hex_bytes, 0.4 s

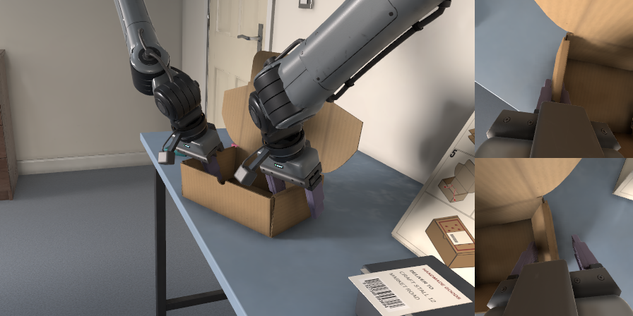R 126 336 731, 29 90 32, 74 1 -68, 70. L -38 357 887, 31 89 34, 74 0 -67, 13. Base. Camera 382, 2 33 94, 100 -5 0

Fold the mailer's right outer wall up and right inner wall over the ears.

7C27D589C80088C7FC740800800800800800800ED1800800800
